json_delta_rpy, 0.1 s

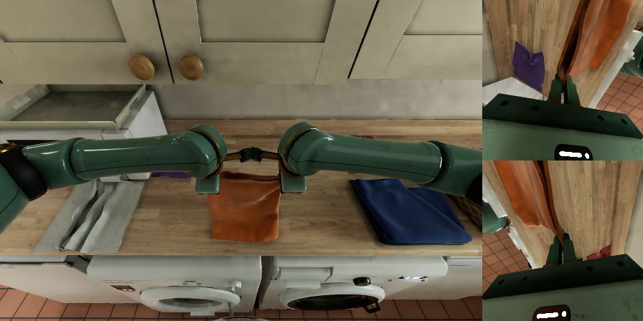R 443 -111 1166, 43 0 -90, 90 1 43, 5. L 441 73 1166, 44 1 -90, -90 -1 -44, 7. Base. Head 0 46. Camera 99 0 1586, 70 0 -72, 0 -100 0

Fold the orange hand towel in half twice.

{"right": {"position": {"x": 9.9, "y": 0.0, "z": -3.9}, "rotation": {"roll": 0.0, "pitch": -1.3, "yaw": 0.0}, "grip": 0.00}, "left": {"position": {"x": 9.7, "y": 0.0, "z": -2.2}, "rotation": {"roll": 0.0, "pitch": -1.3, "yaw": 0.0}, "grip": 0.07}}
